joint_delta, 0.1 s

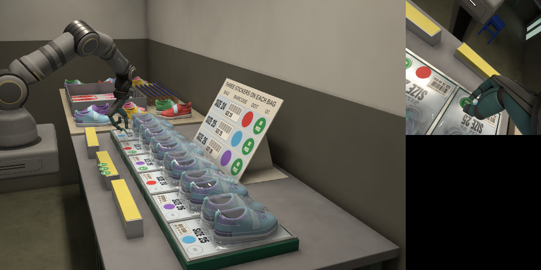R joints -10 54 38 81 -23 63 -118, 427 273 51, 40 -8 -91, -89 19 -41, 3, tips 13 28 104, 13 50 105, 5 37 62. Torso joints 583. Base. Camera 171 -1262 505, 34 89 -30, 93 -36 1

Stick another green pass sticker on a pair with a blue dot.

R496510496497496493501499t500500499i500500500m500500500 B500500500
